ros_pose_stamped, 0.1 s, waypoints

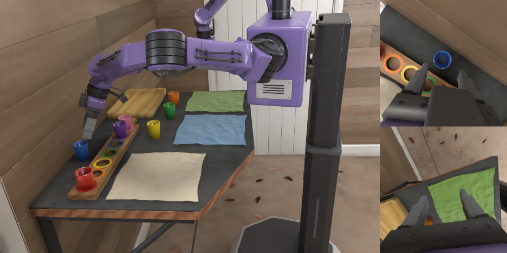R 427 -303 142, 0 0 -100, -100 -8 0, 70. L 609 374 101, 34 26 -91, 61 -79 0, 67. Base. Camera -89 1148 540, 36 -83 -42, -93 -36 -8
right_pose: {position: {x: 0.4272, y: -0.3031, z: 0.1423}, orientation: {x: 0.734, y: -0.679, z: 0.000, w: 0.001}}
right_gripper: {position: 0.0696}
left_pose: {position: {x: 0.6087, y: 0.3741, z: 0.1012}, orientation: {x: -0.924, y: -0.316, z: -0.206, w: 0.070}}
left_gripper: {position: 0.0673}
base: {forward: 0.0000, left: 0.0000, turn_left: 0.000}

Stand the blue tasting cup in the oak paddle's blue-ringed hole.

right_pose: {position: {x: 0.4271, y: -0.3034, z: 0.1423}, orientation: {x: 0.734, y: -0.679, z: 0.000, w: 0.001}}
left_pose: {position: {x: 0.6178, y: 0.3882, z: 0.0966}, orientation: {x: -0.948, y: -0.234, z: -0.211, w: 0.051}}
